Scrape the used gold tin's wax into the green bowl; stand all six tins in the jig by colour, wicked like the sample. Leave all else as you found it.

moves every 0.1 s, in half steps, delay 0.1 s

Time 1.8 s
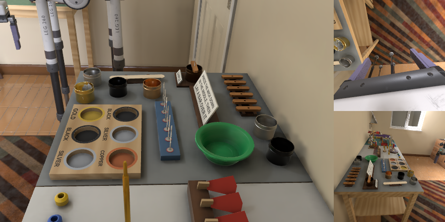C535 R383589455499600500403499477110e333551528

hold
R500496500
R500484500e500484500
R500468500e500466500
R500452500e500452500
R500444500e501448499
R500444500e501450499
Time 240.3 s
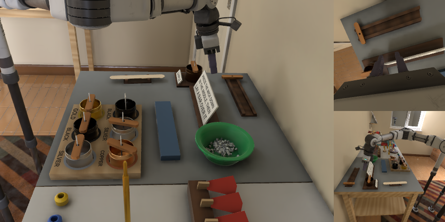C535 R549607475526597500500500400032e467543416

R576540576500494500500
R570538569500494497500
R560532559500494497500
R545524543
R532514528
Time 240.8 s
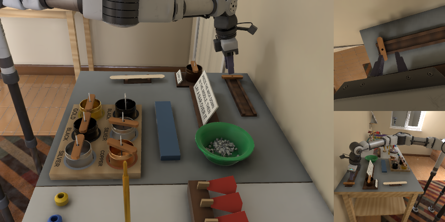C535 R567616494525597501505500400032e479550442

R517508512
hold
hold
hold
R500500500500498500500
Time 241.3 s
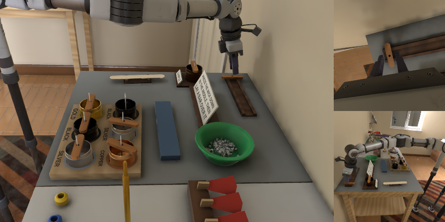C535 R571618497526597502506500400032e480552449

hold
hold
R499516501
R496532501
R496538501
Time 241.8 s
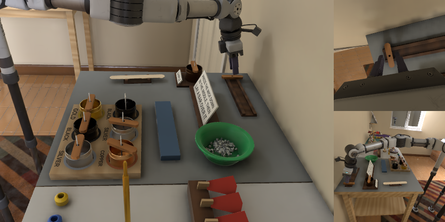C535 R571619497526597502507500400032e480553449

R499528501
R499516501
hold
hold
R501500499500500500468
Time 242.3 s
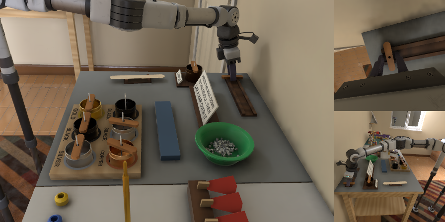C535 R570625498526597502507500400032e480556449

hold
R500500500
hold
hold
hold
hold
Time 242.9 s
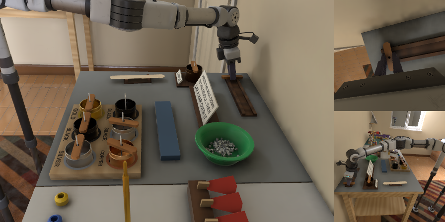C535 R571625498526597502507500400017e480556449

hold
R490478493
R479454484
R460434466e484470427
R442432453
R431438441
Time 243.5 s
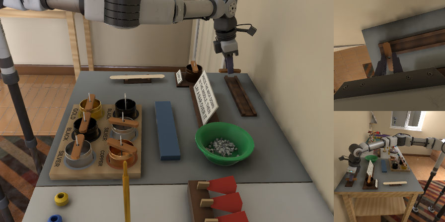C535 R565616493526597502507500400017e478551441

R426444438
R420456435
R416466433
R413480430
R412490429
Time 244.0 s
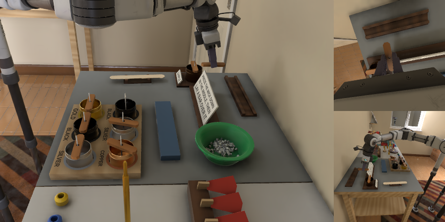C535 R545604477526596501507500400017e467543416

R412496429
R412498429
R412500429501500501500
R412502429
R414500427
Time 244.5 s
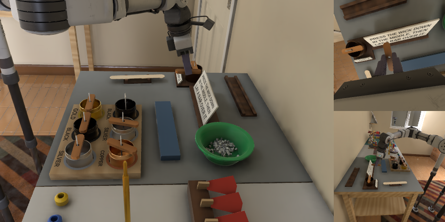C535 R523603459526596502507500400017e448540395

R414500427e403504443
R412500429e397504448
R412500429
R414500427
R416498430
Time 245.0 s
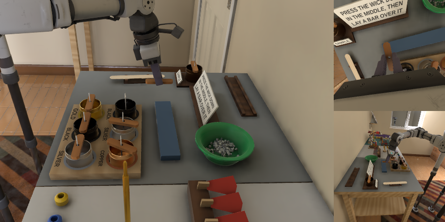C535 R501603441526597502507500400017e422540381

R423500438
R434500447
R452500460
R467500473
R485502487
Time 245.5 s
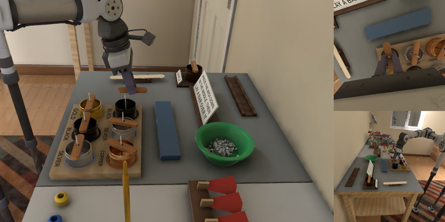C535 R484603428526597502507500400017e396539376

hold
R500500500
hold
hold
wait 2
R494502508
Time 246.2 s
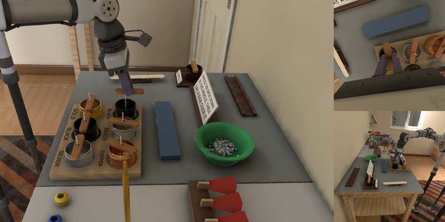C535 R483603427525597502507500400017e393538376

R487504515
R484506518
R485508514
R491510508
R496516504
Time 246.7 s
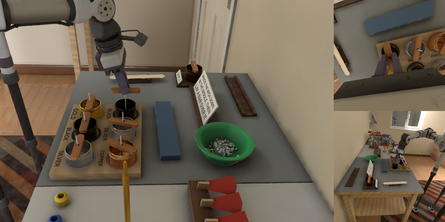C535 R480605430525597501507500400017e393539376

R499522501
R500528500
R500534500
R500536500
R500530500e501524499
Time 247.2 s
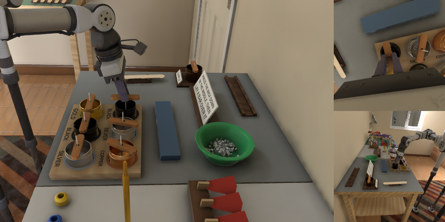C535 R479611430525597502507500400017e393542375

R500522500500500500510
R500512500
hold
hold
hold
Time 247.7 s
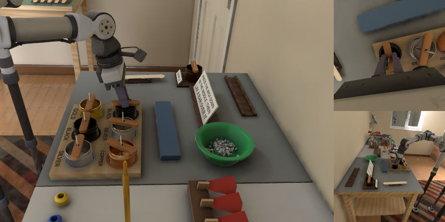C535 R480615430525597502507500400025e393545375

hold
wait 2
R500478500
R500454500500500500540
R497428500500500500540
R490416498500500500540
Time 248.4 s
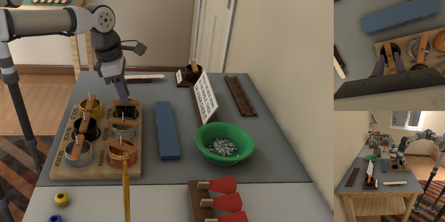C535 R479609430525597502507500400027e393543375

R469416496500500500540
R448426497501500499540
R442442496500500500540
R448454497500500500533
R462468497
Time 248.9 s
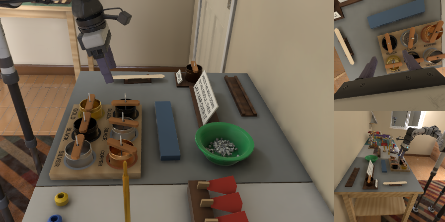C535 R469591429526597501507500400078e381533377

R473480498
R487490498
hold
hold
hold
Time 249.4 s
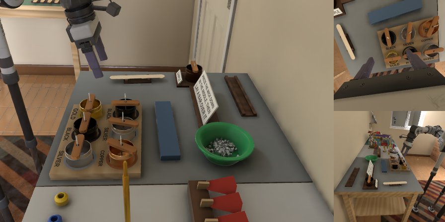C535 R465587429526597502507500400090e374531379

hold
hold
hold
hold
hold
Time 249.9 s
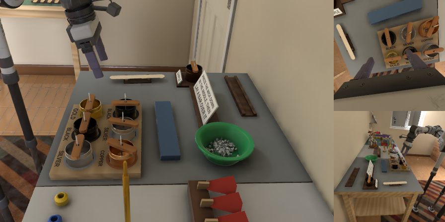C535 R465587429526597502507500400090e374531378

done
